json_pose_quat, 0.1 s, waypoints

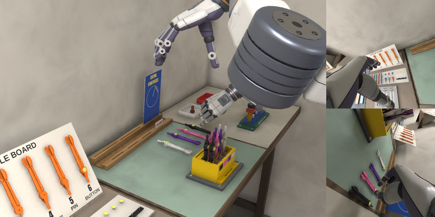R 495 -487 60, 55 -29 -78, 43 90 -2, 4, tips 15 33 124, 16 61 126, 6 43 74, -10 40 66, -21 39 59. L 523 20 432, 0 0 -100, -100 0 0, 96, tips 15 12 123, 21 -106 124, 4 -106 125, -13 -107 122, -28 -104 102. Base. Camera 444 787 643, 15 -91 -39, -98 -18 4
{"right": {"position": [0.495, -0.487, 0.060], "rotation": [0.320, 0.206, 0.921, -0.085], "gripper": 0.004, "thumb": [0.015, 0.033, 0.124], "index": [0.016, 0.061, 0.126], "middle": [0.006, 0.043, 0.074], "ring": [-0.010, 0.040, 0.066], "little": [-0.021, 0.039, 0.059]}, "left": {"position": [0.523, 0.020, 0.432], "rotation": [0.000, 0.708, -0.707, 0.000], "gripper": 0.096, "thumb": [0.015, 0.012, 0.123], "index": [0.021, -0.106, 0.124], "middle": [0.004, -0.106, 0.125], "ring": [-0.013, -0.107, 0.122], "little": [-0.028, -0.104, 0.102]}, "base": [0.000, 0.000, 0.000]}

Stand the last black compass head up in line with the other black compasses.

{"right": {"position": [0.533, -0.532, 0.045], "rotation": [0.171, 0.211, 0.961, -0.043], "thumb": [0.015, 0.034, 0.124]}, "left": {"rotation": [0.001, 0.708, -0.707, 0.000]}}
